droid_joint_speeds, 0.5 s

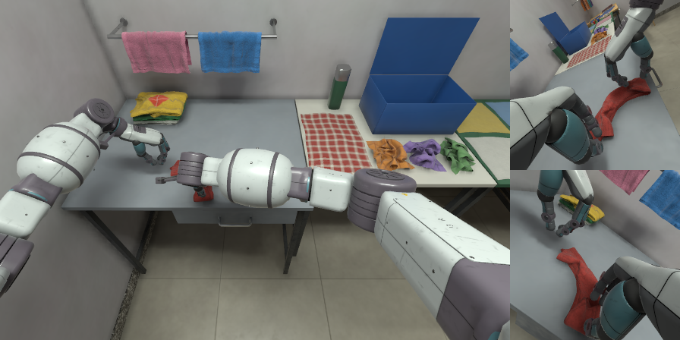R joints 64 10 -87 86 21 -76 79, 654 186 835, 0 0 -100, 100 7 0, 35, tips 21 30 153, 30 86 155, 6 86 154. L joints 47 38 -28 66 78 -75 -63, 749 366 873, 0 1 -100, -42 91 1, 4, tips 21 -46 153, 30 -70 154, 6 -70 154. Torso joints 565. Base. Head 0 49. Camera 111 0 1543, 66 0 -75, 0 -100 0

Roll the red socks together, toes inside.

[-0.04, 0.02, -0.05, 0.10, -0.06, -0.06, 0.08, 0.65, 0.000, 0.000, 0.000, 0.000, 0.000, 0.000, 0.000, 0.000, 0.000, 0.00, 0.00, 0.00, 0.00, 0.00, 0.00, 0.00, 0.96, 0.000, 0.000, 0.000, 0.000, 0.000, 0.000, 0.000, 0.000, 0.000, 0.000, 0.000, 0.000, 0.000, 0.00, 0.00]
